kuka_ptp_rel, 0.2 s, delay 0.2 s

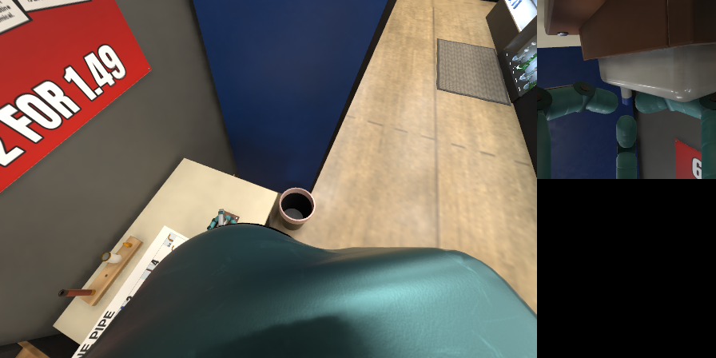R joints -44 -12 91 -53 -90 30, 422 48 77, 93 -21 -31, 36 75 56, 18, tips 0 -18 136, 15 9 136, -14 8 136. Torso joints 828. Base. Camera 92 -25 856, 46 -19 -87, -38 -93 0

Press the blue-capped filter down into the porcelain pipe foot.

PTP_REL {A1 -0.40, A2 -0.39, A3 0.78, A4 0.07, A5 -0.55, A6 -0.07}
GRIP(19.1)
